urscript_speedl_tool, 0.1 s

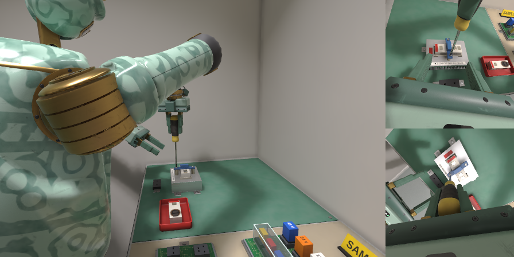R -71 171 849, 1 100 6, 97 1 -25, 29. L -140 246 862, 82 56 -10, -12 0 -99, 70. Base. Camera 388, -1 19 98, 100 3 0

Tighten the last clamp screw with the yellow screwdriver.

speedl(in_tool([-0.004, 0.001, 0.000, -0.12, 0.00, 2.16]), a=5) # right
rq_move(254) # right
speedl(in_tool([0.000, 0.000, 0.000, 0.00, 0.00, 0.00]), a=5) # left
rq_move(93) # left
set_base([0.000, 0.000, 0.00])
